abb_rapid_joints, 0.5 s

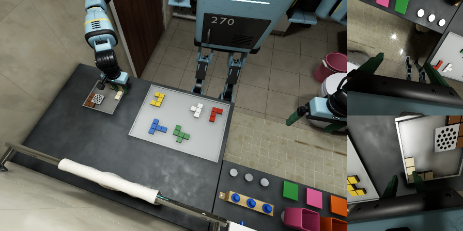R joints 88 83 -91 109 79 -70 30, 378 -476 52, 1 -1 -100, -5 -100 1, 40. L joints 116 49 -87 98 -85 96 -131, 507 271 253, 0 0 -100, 0 -100 0, 110. Torso joints 459. Base. Camera 824 -93 803, -43 -12 -90, -21 98 -2
T_ROB_R: MoveAbsJ [88.1,83.3,-90.6,108.8,79.2,-69.8,30.2], vmax, fine, tool0;
T_ROB_R: g_MoveTo 39.6;
T_ROB_L: MoveAbsJ [116.0,48.8,-87.5,97.6,-85.1,96.4,-130.8], vmax, fine, tool0;
T_ROB_L: g_MoveTo 110.0;
Set_torso [458.9];
Set_base [0.0,0.0,0.0];

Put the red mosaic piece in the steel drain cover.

T_ROB_R: MoveAbsJ [93.5,71.8,-94.6,121.2,74.4,-75.4,31.6], vmax, fine, tool0;
T_ROB_L: MoveAbsJ [116.2,48.8,-87.3,97.7,-85.1,96.6,-130.8], vmax, fine, tool0;
Set_torso [457.9];
Set_base [-0.1,-0.1,0.0];
